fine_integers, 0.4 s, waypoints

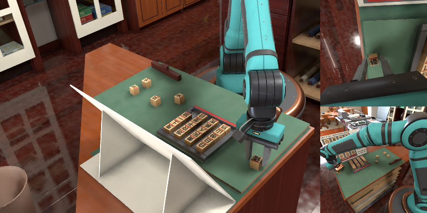R 523 627 750, 0 0 -100, 41 -91 0, 36. Camera 1037 1113 1430, -37 -73 -58, -86 51 -9
52261,62660,75007,30669,6596,5,3584

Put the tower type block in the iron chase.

52264,62682,74871,30668,6595,7,0
